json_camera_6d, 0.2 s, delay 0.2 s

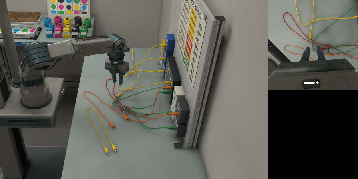R -83 -42 1475, 0 75 66, 88 31 -35, 25. Base. Camera 968, 4 -81 -59
{"arm": {"position": [-0.083, -0.042, 1.475], "rotation": [0.467, -0.583, 0.665, 0.884, 0.307, -0.352], "gripper": 0.025}, "base": [0.000, 0.000, 0.000]}

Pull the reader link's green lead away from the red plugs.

{"arm": {"position": [-0.107, 0.026, 1.492], "rotation": [0.311, -0.662, 0.682, 0.950, 0.221, -0.220], "gripper": 0.025}, "base": [0.000, 0.000, 0.000]}
